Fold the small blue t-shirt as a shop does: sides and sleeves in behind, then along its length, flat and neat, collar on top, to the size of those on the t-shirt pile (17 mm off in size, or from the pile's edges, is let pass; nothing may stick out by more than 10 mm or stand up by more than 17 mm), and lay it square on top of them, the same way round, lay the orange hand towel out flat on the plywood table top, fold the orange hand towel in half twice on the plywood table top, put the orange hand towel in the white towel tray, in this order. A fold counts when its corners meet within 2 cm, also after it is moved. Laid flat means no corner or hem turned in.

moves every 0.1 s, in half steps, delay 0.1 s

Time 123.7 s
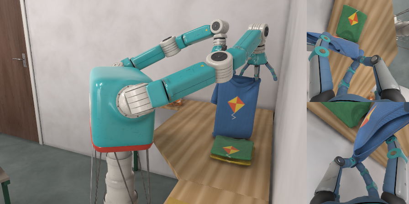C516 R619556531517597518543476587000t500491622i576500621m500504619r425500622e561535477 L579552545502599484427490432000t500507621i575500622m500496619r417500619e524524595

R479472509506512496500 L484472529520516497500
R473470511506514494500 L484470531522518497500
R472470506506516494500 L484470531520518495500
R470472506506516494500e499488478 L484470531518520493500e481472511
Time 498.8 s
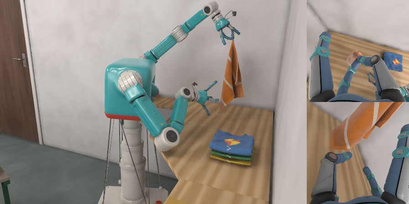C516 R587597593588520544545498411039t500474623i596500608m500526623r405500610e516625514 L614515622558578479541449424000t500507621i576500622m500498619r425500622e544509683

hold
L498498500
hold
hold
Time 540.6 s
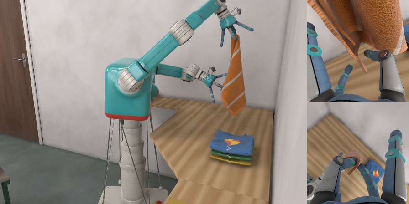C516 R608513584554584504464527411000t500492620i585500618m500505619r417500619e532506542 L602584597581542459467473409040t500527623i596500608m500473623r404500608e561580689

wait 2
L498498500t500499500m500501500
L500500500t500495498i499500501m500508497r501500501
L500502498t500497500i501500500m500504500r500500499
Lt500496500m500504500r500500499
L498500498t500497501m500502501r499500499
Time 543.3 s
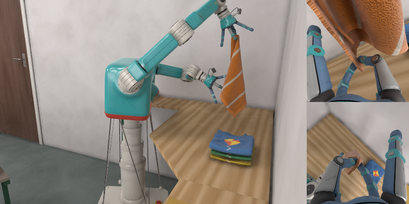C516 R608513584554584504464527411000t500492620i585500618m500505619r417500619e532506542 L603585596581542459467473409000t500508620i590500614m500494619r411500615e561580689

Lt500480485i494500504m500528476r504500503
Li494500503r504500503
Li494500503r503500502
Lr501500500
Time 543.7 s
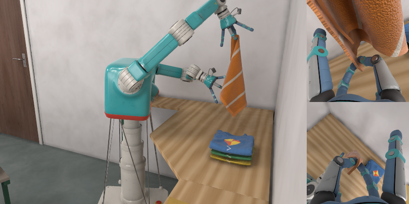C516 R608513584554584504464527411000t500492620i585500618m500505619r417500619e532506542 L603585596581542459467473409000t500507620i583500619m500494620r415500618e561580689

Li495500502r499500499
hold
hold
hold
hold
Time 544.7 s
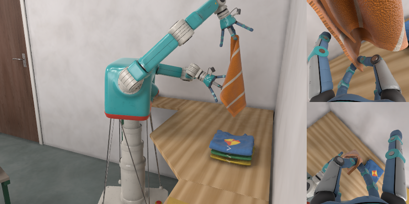C516 R607514584554584504468524408000t500492620i585500618m500505619r417500619e532506542 L602585599579544457465475410000t500507620i575500621m500494620r419500620e561579693

R484500501490480503500 L486486535510512505500
R482502501490482503500 L486486535510512505500
R482502501490482503500 L486484537510512503500
R482502501490480503500 L486484537510512505500
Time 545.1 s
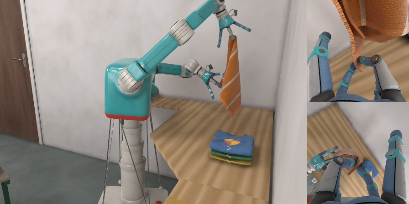C516 R604514584551586505482517403000t500492620i585500618m500505619r417500619e531506539 L599582607574549454458480412000t500507620i575500621m500494620r419500620e560575702

R482504503492478504500e495496488 L486486539510512505500
R482504503492480504500 L486486537512512505500
R480502503492480504500 L486486539512512505500
R478502503492478504500 L484484539512512505500
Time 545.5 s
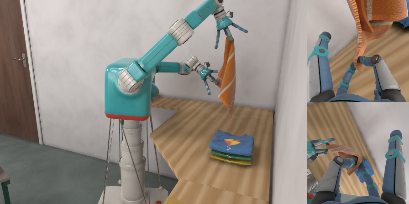C516 R601516585548587507496510401000t500492620i585500618m500505619r417500619e530505537 L596580615568555451451485414000t500507620i575500621m500494620r419500620e557571711

R478506503492478506500 L484486539512514507500
R478506503492480506500 L484484539512514507500
R476506503492480506500 L482486543514514505500
R474510505494478506500 L479486545516514505500t500480485
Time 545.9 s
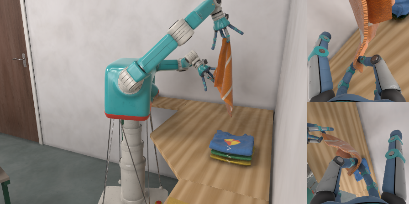C516 R596518585544590509514503401000t500492620i585500618m500505619r417500619e530505534 L592577625559563450442491419000t500507620i575500621m500494620r419500620e552564722

R472512506494476506500 L477484545516516507500
R470516506492476508500m500474478 L475484545518516507500
R467516508492476508500 L473484545518516507500
R465520510494476508500 L471484546520516507500
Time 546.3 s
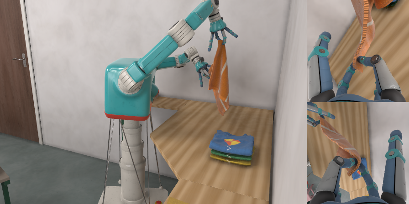C516 R590521587537592510531498405000t500492620i585500618m500505619r417500619e531507530 L588575635551572452433498426000t500507620i575500621m500494620r419500620e547559729

R465520508494476508500 L471484546520516507500
R463522508492476508500 L471484544520518507500
R465524510492476508500 L472486542518518507500
R465524510494476508500 L472484540518516507500
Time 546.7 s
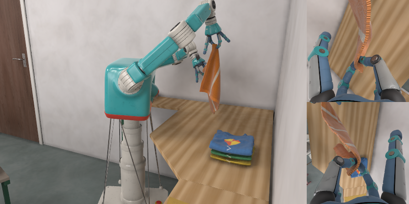C516 R583526588531594511546495411000t500492620i585500618m500505619r417500619e531508528 L582573644542580457425504434000t500507620i575500621m500494620r419500620e543555733

R465524510494476506500e499504488 L474484539518516507500
R467524508494478506500 L476484535518516507500
R469522508494478506500 L476486531516514507500
R471524508494478506500 L476486529514514507500
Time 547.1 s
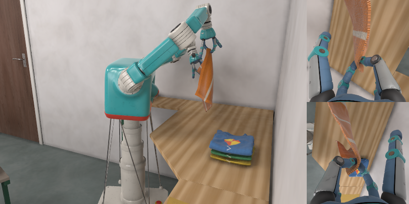C516 R576532590525596511561493421000t500492620i585500618m500504619r417500619e532509526 L577570652533587463417508444000t500507620i575500621m500495620r419500620e540551737

R472526506494478506500 L478486527514514507500
R472526506496480506500 L478486527514514507500
R472526506496480506500 L479486525514514507500t500480485
R471528508494480506500 L479486525514514507500
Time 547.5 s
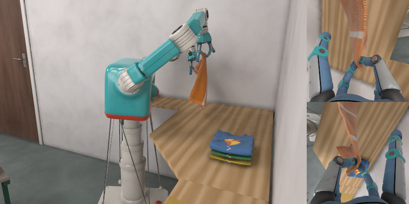C516 R569539592519598511574493433000t500492620i585500618m500504619r417500619e533512524 L571568659524592470411509456000t500507620i575500621m500495620r419500620e537548738

R473526509494480506500 L479486523512514507500
R473528509494480506500 L479486523512514507500
R474530507496480506500 L479486521512514507500
R474530507496480504500 L479486519512514505500
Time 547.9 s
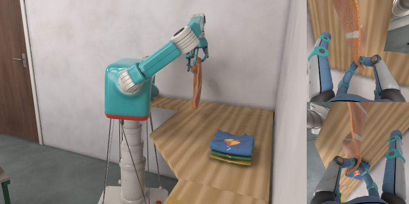C516 R565545593514599509583493444000t500492620i585500618m500504619r417500619e535514523 L567566664518595475407508465000t500507620i575500621m500495619r419500620e536546738

R474530507496480504500 L479488519512514505500e494486502
R474532507494480504500 L479488517512512507500e492480502
R476534507494482504500 L479486515510512507500e492482502
R476536507496482506500 L481486513510514507500e494484500
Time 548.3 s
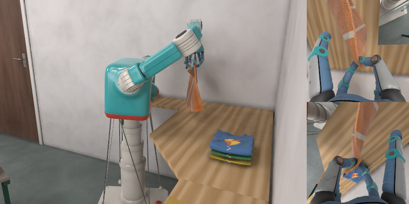C516 R559552595510599507590494458000t500491620i585500618m500504618r417500619e536516523 L563563668511598482403507475000t500507620i575500621m500495619r419500620e535543739

R476532507496482506500 L483488513510512505500e494484500
R480526505496484504500 L485488509508510504500e494484500
R486518503498490502500 L488490505506506504500e496488500
R492510502 L492494502502504502500e496492500
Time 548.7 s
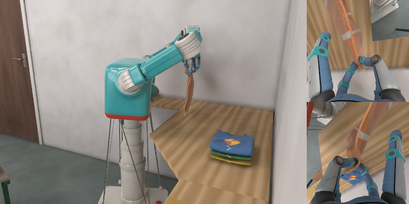C516 R554560596506600504596496471000t500491620i585500618m500504618r417500619e539520523 L559561671506599488401504485000t500507620i575500621m500495619r419500620e534539738

R496500500500498500500
hold
R498496500
hold
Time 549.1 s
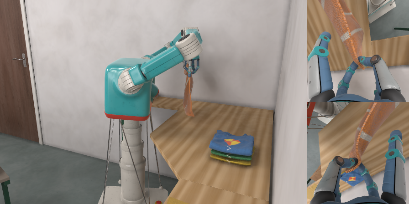C516 R553561596505600504596496472000t500491620i585500618m500504618r417500619e539520523 L559561671505599489401504486000t500507620i575500621m500495619r419500620e533539739

hold
hold
hold
hold
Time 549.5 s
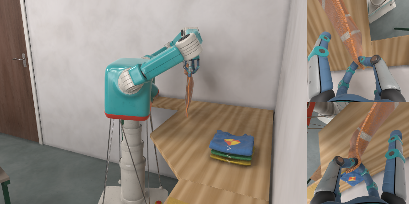C516 R554561596505600504596496472000t500491620i585500618m500504618r417500619e539520523 L559561671505599489401504486000t500507620i575500621m500495619r418500620e533539739

hold
hold
hold
hold
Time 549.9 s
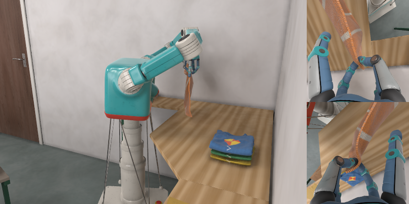C516 R554561596505600504596496472000t500491620i585500618m500504618r417500619e539520523 L559561671505599489401503486000t500507620i575500621m500495619r418500620e533539739

hold
hold
hold
hold
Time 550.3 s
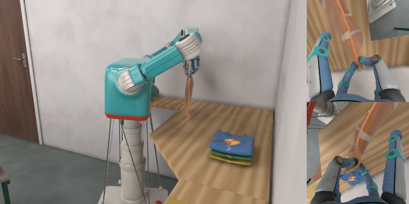C516 R554561596505600504596496472000t500491620i585500618m500504618r417500619e539520523 L559561671505599489401503486000t500507620i575500621m500495619r418500620e533539739

hold
hold
hold
hold
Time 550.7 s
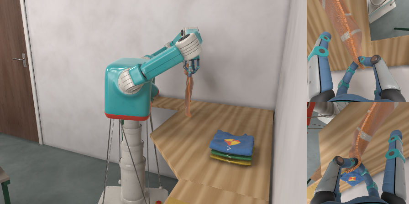C516 R554561596505600504596496472000t500491620i585500618m500504618r417500619e539520523 L559561671505599489401503486000t500507620i575500621m500495619r418500620e533539739

hold
hold
hold
hold
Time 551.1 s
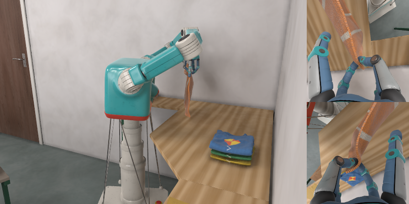C516 R554561596505600504596496472000t500491620i585500618m500504618r417500619e539520523 L559561671505599489401503486000t500507620i575500621m500495619r418500619e533539739

hold
hold
hold
hold
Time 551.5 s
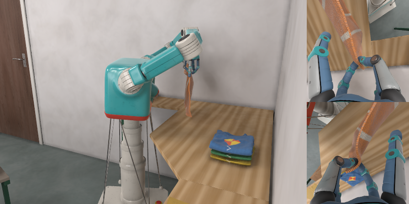C516 R554561596505600504596496472000t500491620i585500618m500504618r417500619e539520523 L559561671505599489401503486000t500507620i575500621m500495619r418500619e533539739

hold
hold
hold
R486502505500502500500 L496502504500502498500
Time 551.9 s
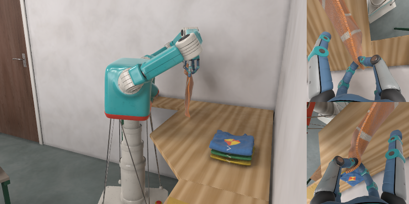C516 R554561596505600504596496472000t500491620i585500618m500504618r417500619e539520523 L559561671505599489401504486000t500507620i575500621m500495619r418500619e533539739

R471506508500506500500 L492506508500504498500
R461512512500508500500 L487512509498508498500
R455516513502510500500e494488504 L487518509498510500500
R459520514502510500500 L492522508500510500500
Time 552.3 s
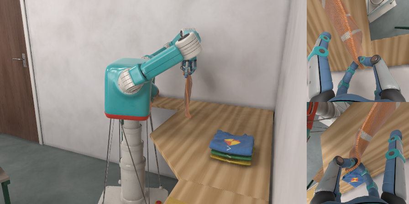C516 R549563597505600504595496469000t500491620i585500618m500504618r417500619e539519524 L558563672506599488401505489000t500507620i575500621m500495619r418500619e531539740

R467522510500510500500 L494522506500508498500
R475524509500508500500 L496522504500506498500
R484524505 L496522504500504500500
R494526502500502500500 L500524502
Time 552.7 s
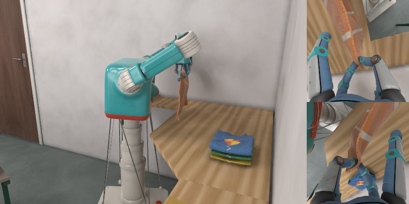C516 R542568600506600504592496462000t500491620i585500618m500504618r417500619e538518525 L556568673506599488400505495000t500507620i575500621m500495619r417500619e529542743

R502526498500502502500 L506526500
R512528497 L514530497
R520530493 L522532495
R529532492 L528532496502500500500
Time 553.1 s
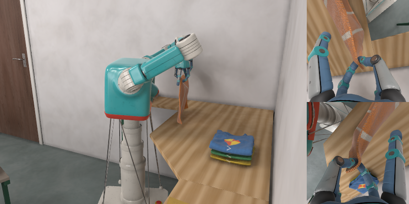C516 R543575599505600504592497460000t500491620i585500618m500504618r417500619e541522525 L559575673505599487400505496000t500507620i575500621m500495619r417500619e530545744

R533530492 L532530494
R533528492 L533528492502500500500
R535526490498500500500 L534524494502500500500
R539524488 L539524492504500500500
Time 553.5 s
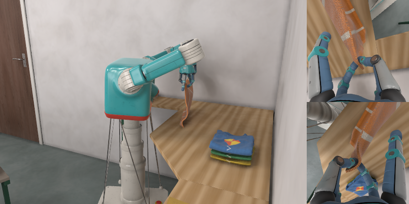C516 R550582598505600504592497461000t500491620i585500618m500504618r417500619e543527523 L566582672505599489400504496000t500507620i575500621m500495619r417500619e534549741

R545522489 L545522491
R547524489 L549522491502500500500
R549524489498500502500 L549522491
R549524489 L549524491502500500500
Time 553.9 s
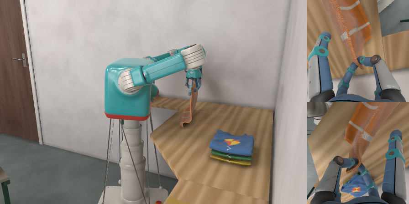C516 R560588595504600503592497460000t500491620i585500618m500504618r417500619e545533523 L576588670504599491400504496000t500507620i575500621m500495619r417500619e541554736

R549528487 L549528491
R549532487 L549532489502500500500
R547536489500500500500 L549536489504500500500
R547542489e510524507 L549540491
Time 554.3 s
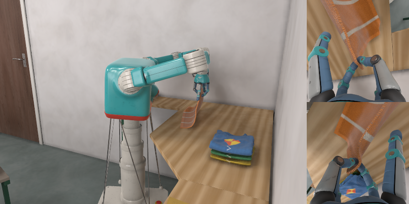C516 R570594593503600503592498461000t500491620i585500618m500504618r417500619e547537523 L586594668503600492400503496000t500507620i575500621m500495619r417500619e545557732

R549544489498500500500 L549544491502500500500
R549546489 L549548491502500500500
R549550487 L549550489502500500500
R547550487500500500500 L547550489502500500500
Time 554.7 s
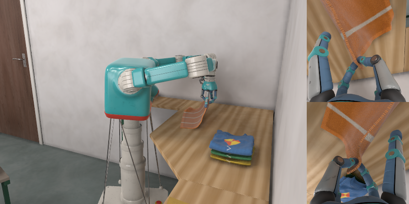C516 R581604591503600502592498460000t500491620i585500618m500504618r417500619e549543524 L597604666503600494400502496000t500507620i575500621m500495619r417500619e550562725

R545550489 L547550491502500500500
R545554489498500502500 L546552493504500500500
R547558487 L547556491
R545556489 L545558491502502500500
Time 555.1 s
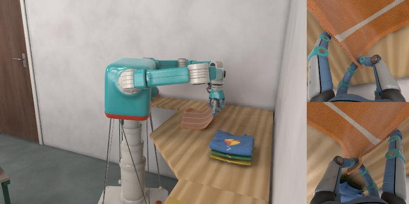C516 R593617588501600501592499460000t500491620i585500618m500504618r417500619e552554529 L609617663502600496400501496000t500507620i575500621m500495619r417500619e556569715

R541554490500500500500 L541556492504500500500
R535548490 L534548494504500500500
R529540492498498500500 L528540494502500500500
R524534493 L524534495502500500500
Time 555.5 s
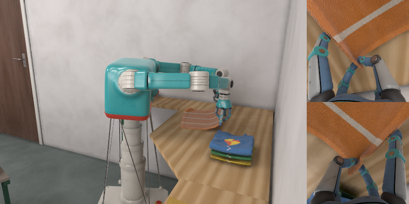C516 R601628586501600501592500460000t500491620i585500618m500504618r417500619e553561532 L617628662501600498400501497000t500507620i575500621m500495619r417500619e559573707

R520530495500500500500 L520530497
R516524495 L518524495502500500500
R512520497 L514520497
R508514498498500500500 L508512498
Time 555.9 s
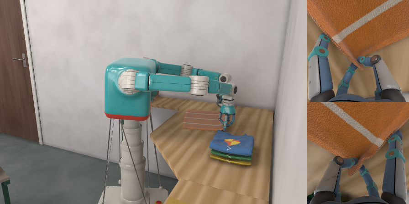C516 R606635585500600501592500461000t500491620i585500618m500504618r417500619e553566537 L622635661500600500400500496000t500507620i575500621m500495619r417500619e560576700

R504506500 L504506498
R502500500
L498498500
hold
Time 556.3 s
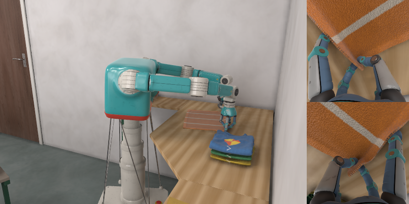C516 R608638584500600500592500461000t500491620i585500618m500504618r417500619e553568539 L624638660500600500400500497000t500507620i575500621m500495619r417500619e561577697

hold
hold
hold
R500496500t500519486m500476479 L502496500t500483487m500524480
R502496498t500516489m500478483 L504496500t500484489m500522482
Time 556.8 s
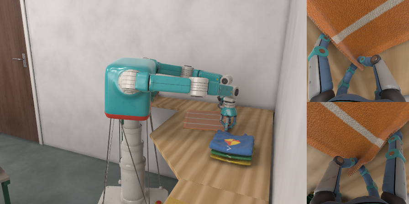C516 R608638584500600500592500461000t500491620i585500618m500504618r417500619e553568539 L624638660500600500400500496000t500507620i575500621m500495619r417500619e561577697

R504496498t500512493m500484489 L504496498t500489493i505500498m500517489r496500497
R504496498t500510494m500486491 L504496498t500500499i511500494m500502498r493500495
R504496498t500507496i503500498m500491494r496500497 L504496498t500508502i515500491m500491503r488500491
R504496498t500498500i505500496m500504501r493500495 L504496498t500510503m500488504
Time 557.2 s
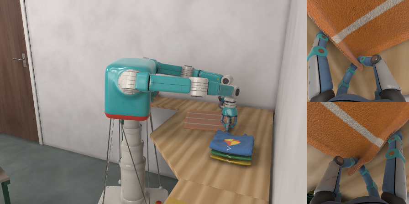C516 R609638584500600500592500461000t500491621i585500618m500504619r417500619e553568540 L625638660500600500400500497003t500510621i584500617m500493620r413500616e561577695

R504496498t500491502i510500492m500513504r488500491 L504496498t500512503i509500493m500485504
R504496500t500492503m500514505 L504496498t500506501i506500495m500491502
R504496500t500489502i508500493m500515503r493500494 L504496498t500505500m500493500r497500498
R504496500t500495501m500508501r497500497 L504496498i502500499m500497500
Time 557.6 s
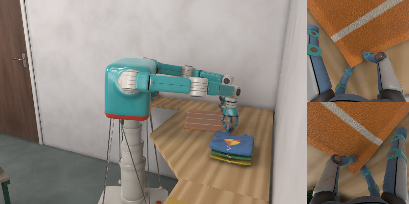C516 R610637584500600500592500461022t500482623i591500613m500517623r407500611e553569541 L626638660500600500400500496026t500520623i593500610m500480623r405500610e562576693

R504496498t500493500i505500496m500508500r497500497 L504496498t500505500m500495500
R504496498t500496500 L504494500i501500500
R504490498 L502490500i502500499r498500498
R502482500 L502482498
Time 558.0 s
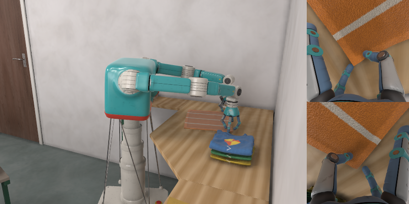C516 R611637584500600500592500461035t500476623i595500610m500524623r404500609e553569542 L628637660500600500400500496035t500524623i596500609m500476623r405500610e562576691

R502472500e502480502 L502472498
R502464498 L502462498
R500456500 L500456500
R498452502 L498452502500502500500
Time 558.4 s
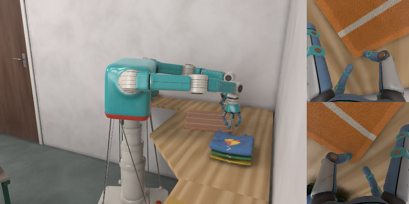C516 R612630583500600500592499461036t500476623i596500609m500525623r404500609e554564542 L628630659500600500400500497036t500525623i596500609m500475623r405500610e563572691

R496446502500496500500 L496446502500504500500
R494442500500494500500 L494442502500506500500
R492438500500494500500 L492436500500508500500
R490436501500492502500 L490436501500510500500
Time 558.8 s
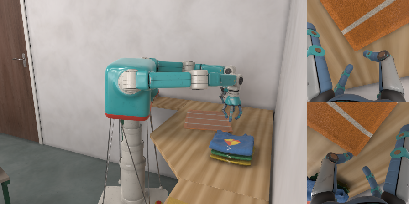C516 R611618584500600500593499464036t500476623i596500609m500525623r404500609e553558540 L627618660500600500400500501036t500525623i596500609m500475623r405500610e563566694

R490444503 L490444501500510500500
R492458504500494500500 L492458502500506500500
R494476502 L496476500500504500500
hold
